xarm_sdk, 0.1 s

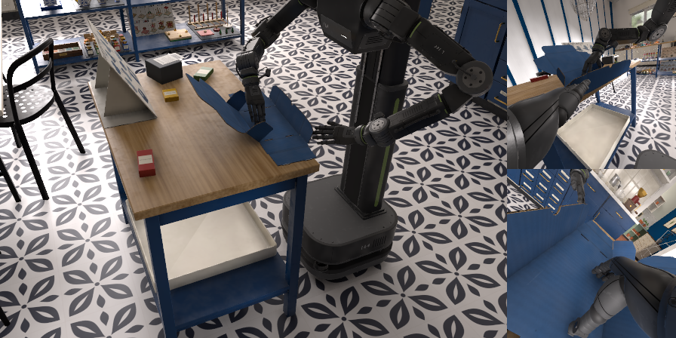R 399 -31 793, 1 3 -100, 13 99 3, 81, tips 13 -9 102, 17 89 104, 3 90 105, -11 90 102, -23 88 85. L 211 207 786, -12 -60 -79, -82 51 -26, 25, tips 46 -87 63, 22 -121 81, 4 -128 86, -15 -122 82, -34 -104 70. Base. Camera 1031 1338 1651, -33 -74 -59, -91 41 0
right.set_servo_cartesian([399.2, -31.2, 792.9, 178.4, 0.7, 172.6])
right.set_gripper_position(850)
right.move_thumb(12.9, -9.1, 102.3)
right.move_index(17.4, 89.4, 104.1)
right.move_middle(3.2, 90.1, 105.2)
right.move_ring(-10.5, 89.9, 101.9)
right.move_little(-23.3, 88.4, 85.4)
left.set_servo_cartesian([210.7, 206.9, 785.7, -161.6, -33.6, -132.0])
left.set_gripper_position(260)
left.move_thumb(46.4, -87.3, 62.6)
left.move_index(22.3, -120.8, 81.3)
left.move_middle(3.5, -128.4, 86.1)
left.move_ring(-14.6, -121.6, 82.0)
left.move_little(-33.7, -104.3, 70.5)
base.move(0.0, 0.0, 0.0)

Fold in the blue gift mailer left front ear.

right.set_servo_cartesian([396.6, -32.4, 782.9, 180.0, 0.0, 173.4])
right.set_gripper_position(750)
right.move_thumb(10.5, -6.5, 102.5)
right.move_middle(7.2, 80.4, 107.9)
right.move_ring(-10.5, 89.8, 102.0)
right.move_little(-24.2, 88.9, 85.8)
left.set_servo_cartesian([252.6, 199.6, 806.4, -164.6, -41.8, -133.2])
left.set_gripper_position(257)
left.move_index(22.2, -120.7, 81.3)
left.move_middle(2.9, -128.1, 86.4)
left.move_ring(-15.2, -121.6, 82.0)
left.move_little(-33.8, -105.1, 69.9)
base.move(0.0, 0.2, 0.0)
